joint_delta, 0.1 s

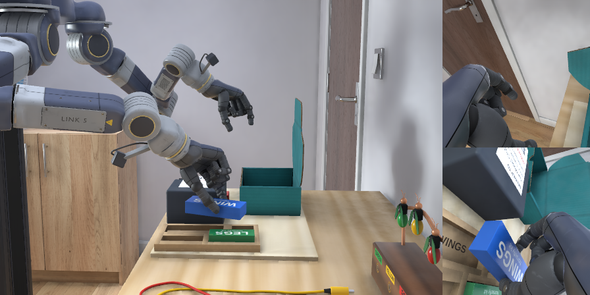R joints 90 67 -104 105 89 -37 -77, 470 -281 80, 53 -11 -84, 29 96 6, 23, tips 15 21 124, 15 72 125, 6 45 63, -10 43 56, -22 42 51. L joints 43 55 -78 118 12 -103 95, 503 166 182, 33 -16 -93, -74 -65 -15, 40, tips 15 -9 125, 15 -84 125, 6 -44 75, -10 -40 66, -22 -39 60. Torso joints 573. Base. Camera 524 -1268 347, -5 99 -16, 100 5 0

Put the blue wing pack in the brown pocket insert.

R519483514480605421339485t501513498i501486497m500500500r500500500l500500500 L500500500500500500500499t500500499i500500500m500500500l500500500 B500500500
